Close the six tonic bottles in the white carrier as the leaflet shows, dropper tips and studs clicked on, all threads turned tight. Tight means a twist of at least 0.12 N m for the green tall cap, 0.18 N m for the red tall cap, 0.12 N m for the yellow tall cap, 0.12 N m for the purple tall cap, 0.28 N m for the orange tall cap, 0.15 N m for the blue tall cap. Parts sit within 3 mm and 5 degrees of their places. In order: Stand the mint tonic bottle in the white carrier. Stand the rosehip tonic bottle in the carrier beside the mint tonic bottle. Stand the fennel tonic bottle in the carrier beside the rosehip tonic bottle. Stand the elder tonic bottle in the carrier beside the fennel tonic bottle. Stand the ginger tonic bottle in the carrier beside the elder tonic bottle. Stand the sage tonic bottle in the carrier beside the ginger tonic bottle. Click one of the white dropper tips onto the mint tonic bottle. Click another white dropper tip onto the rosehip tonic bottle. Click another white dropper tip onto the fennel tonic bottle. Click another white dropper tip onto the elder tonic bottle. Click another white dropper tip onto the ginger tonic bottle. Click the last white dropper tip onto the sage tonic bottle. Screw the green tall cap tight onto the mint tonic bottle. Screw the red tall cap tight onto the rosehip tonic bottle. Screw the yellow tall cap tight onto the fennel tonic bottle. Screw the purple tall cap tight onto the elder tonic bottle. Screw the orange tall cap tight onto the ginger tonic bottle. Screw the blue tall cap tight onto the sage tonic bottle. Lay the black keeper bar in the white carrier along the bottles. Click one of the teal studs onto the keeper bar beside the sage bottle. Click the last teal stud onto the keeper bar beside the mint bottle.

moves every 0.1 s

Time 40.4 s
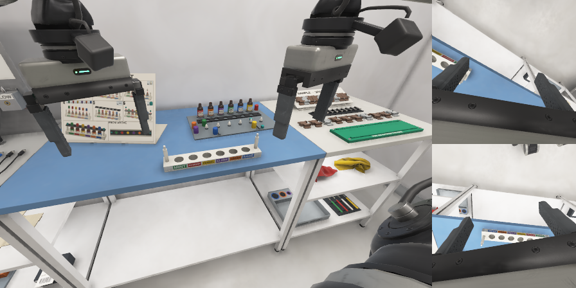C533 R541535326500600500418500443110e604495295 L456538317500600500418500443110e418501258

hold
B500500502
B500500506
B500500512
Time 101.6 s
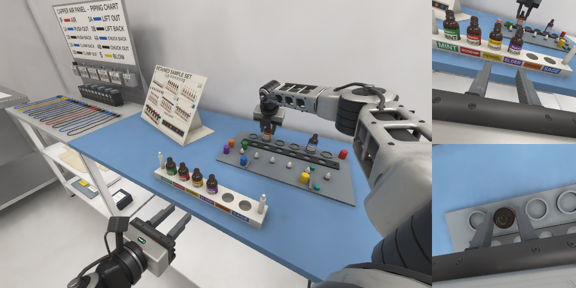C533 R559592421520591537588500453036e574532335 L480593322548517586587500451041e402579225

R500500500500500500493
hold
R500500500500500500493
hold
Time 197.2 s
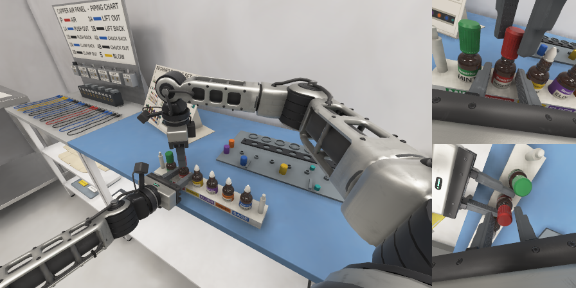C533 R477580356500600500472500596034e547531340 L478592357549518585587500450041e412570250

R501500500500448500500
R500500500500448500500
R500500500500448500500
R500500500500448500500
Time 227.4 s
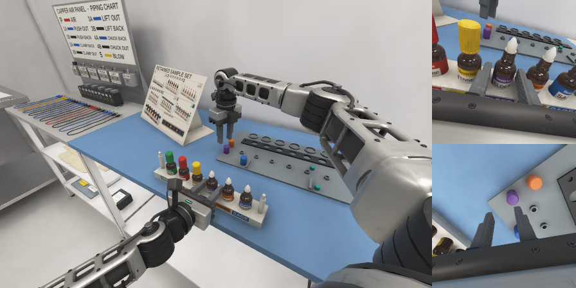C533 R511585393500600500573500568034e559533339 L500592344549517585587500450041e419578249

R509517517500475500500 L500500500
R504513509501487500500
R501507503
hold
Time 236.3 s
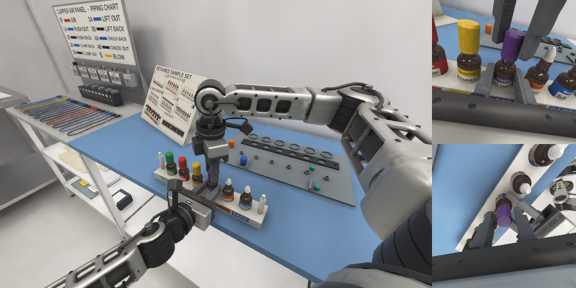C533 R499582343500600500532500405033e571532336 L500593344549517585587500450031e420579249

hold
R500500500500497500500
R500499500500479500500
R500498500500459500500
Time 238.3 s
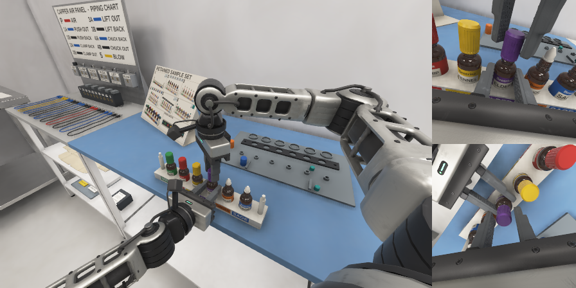C533 R499582343500600500451500587033e570533336 L500593344549517585587500450031e420579249

R500500500500448500500
R500500500500448500500
R500500500500448500500
R501500500500452500500
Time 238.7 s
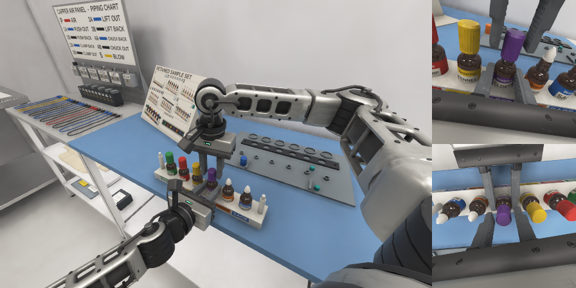C533 R499582343500600500404500528033e571533336 L500593344549517585587500450031e420579249

R501500500500470500500
R500500500500489500500
hold
hold
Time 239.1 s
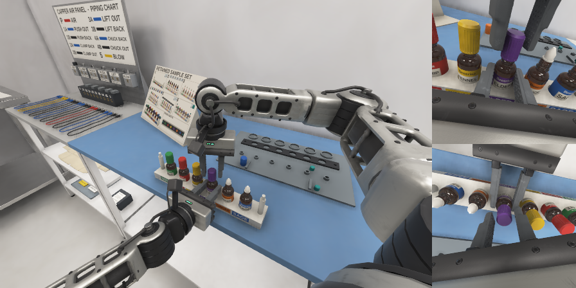C533 R499582343500600500401500510033e571534336 L500593344549517585587500450031e420579249

R500500500500501500492
hold
hold
R500500500500500500492
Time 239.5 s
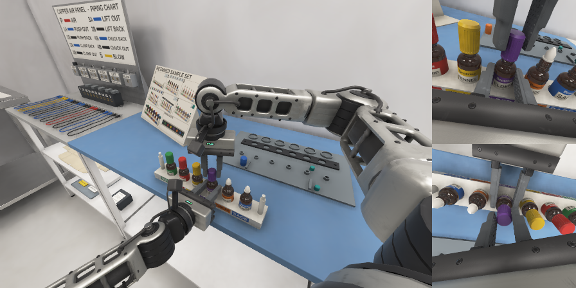C533 R499582343500600500401500511023e571534336 L500593344549517585587500450031e420579249

hold
hold
R500501500500503500500
R500502500500522500492e500497501
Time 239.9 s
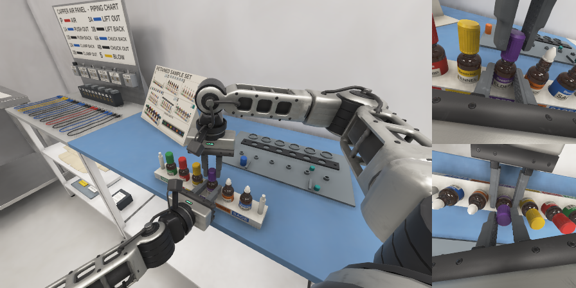C533 R499582343500600500401500517022e571534336 L500593344549517585587500450031e420579249

R500503500500543500500
R500503500500552500500
R500503500500554500500
R500503500500555500500
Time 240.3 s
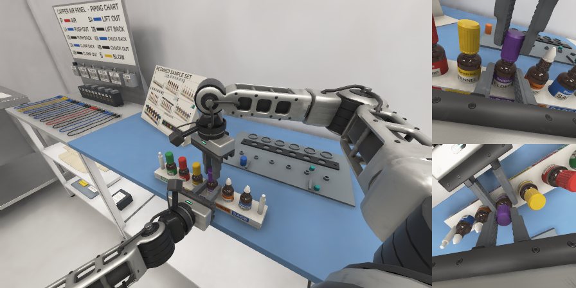C533 R499582343500600500441500580022e571533336 L500593344549517585587500450031e420579249

R500503500500555500500e501499500
R500503500500554500500
R500503500500554500500
R500503500500555500500
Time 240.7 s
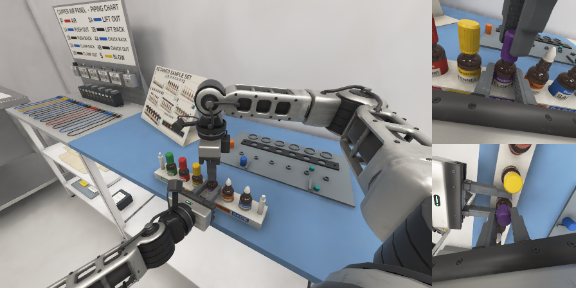C533 R499582343500600500517500599022e570533336 L500593344549517585587500450031e420579249

R500503500500555500500
R500503500500554500500e501498500 Le500501500
R500503501500554500500 Le497498503
R500503501500555500500
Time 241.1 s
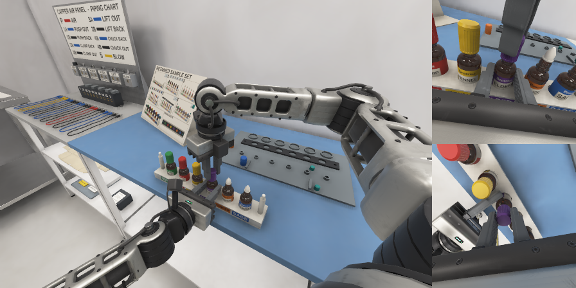C533 R499581343500600500583500556022e571532336 L500592344549517585587500450031e420578249

R500503501500555500500
R500503500501554500500e502498499
R500503500501554500500
R500503501500555500500
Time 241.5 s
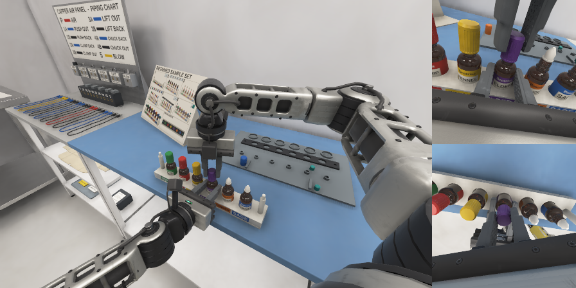C533 R499582343500600500598500479022e571532336 L500593344549517585587500450031e420578249

R500503501500555500500
R500503501500555500500
R500503500500552500500
R500503500500541500500e500498499
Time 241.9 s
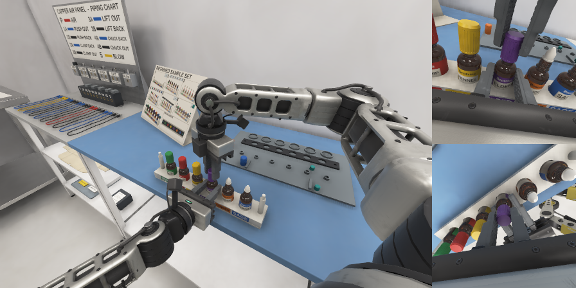C533 R499582343500600500556500417023e571533336 L500593344550517585586500450031e419578249

R500503500500528500500
R500503501500516500500
hold
hold
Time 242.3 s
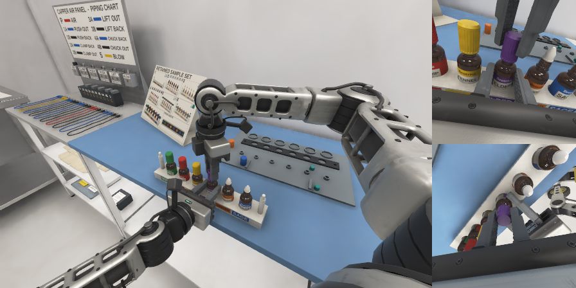C533 R499582343500600500540500408022e571532336 L500593344550517585586500449031e419578250

R500503500500502500511 L500500500500499500510
hold
hold
hold
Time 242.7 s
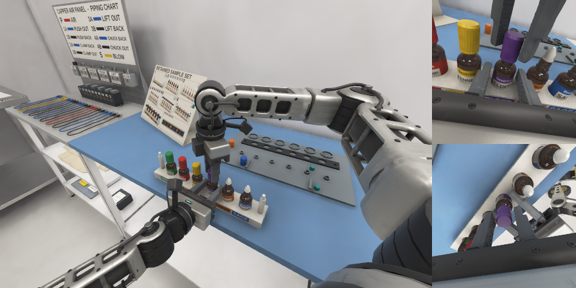C533 R499583343500600500539500408034e571532336 L500593344550517585586500450041e419578249

R501498500 L499500499
R501491500 L495500492
R500482502500499500500 L490501484
R502478512501493500500 L489501479
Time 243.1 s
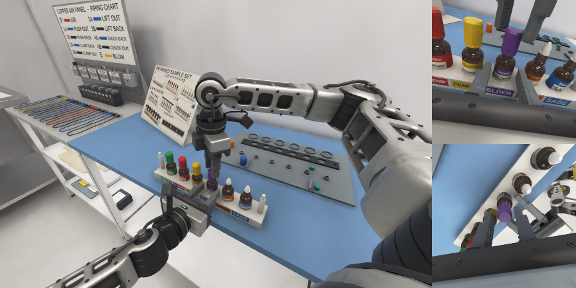C533 R499577344500600500540500408034e571531336 L497593340549517585587500450041e417578247

R507481524502486500500 L492500478
R512492538503478500500 L503500477
R514502548504471500500 L515500476
R515508552504468499500 L520500479
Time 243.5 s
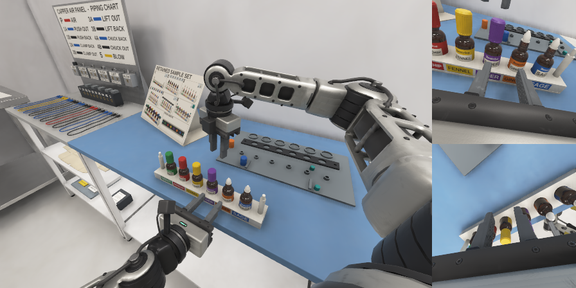C533 R504575361499600504570504429034e572530336 L500593329549517585587500450041e414581241

R515511553505468499500 L519500484
R515513553505468499500 L512500491
R516513553505467498500
R515513552505467497500
